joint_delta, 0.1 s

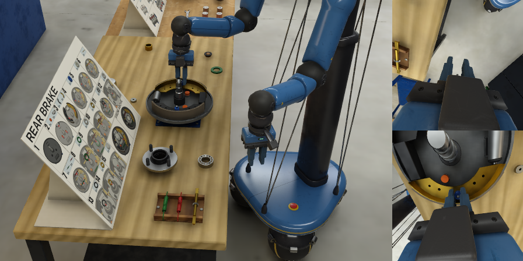R joints -9 13 96 8 -102 -49, 526 -116 957, 9 15 -98, 86 -51 0, 15. L joints 26 20 88 0 -108 -130, 509 420 969, 1 0 -100, -97 26 -1, 25. Torso joints 790. Base. Camera 1182 1395 2038, -33 -70 -63, -90 44 -1

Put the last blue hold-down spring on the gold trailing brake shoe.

R499499493499508500485 B500500500
